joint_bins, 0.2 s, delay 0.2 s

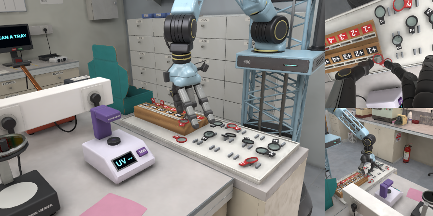R joints 20 43 27 94 -26 54 -48, 754 -31 104, -8 -5 -100, 41 91 -8, 27, tips 0 -26 176, 30 122 159, 0 24 178, -30 125 156. Torso joints 596. Camera 1427 468 430, -70 -62 -35, -65 76 -5

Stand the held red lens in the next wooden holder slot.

112 134 111 114 136 145 177 45 128 128 128 128 128 128 128 128 128 128 128 128 128
